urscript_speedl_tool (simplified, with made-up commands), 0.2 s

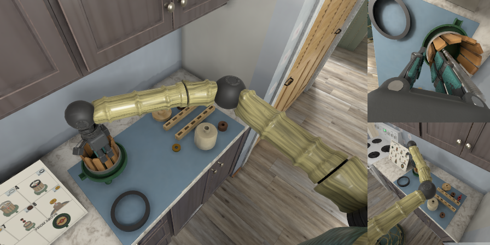R -305 705 414, 0 100 2, -72 -1 69, 23. Base. Camera 923, 0 78 63, 100 0 0

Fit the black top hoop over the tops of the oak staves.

speedl(in_tool([0.002, -0.057, -0.050, 0.00, 0.00, 0.00]), a=5)
rq_move(202)
set_base([0.000, 0.000, 0.00])
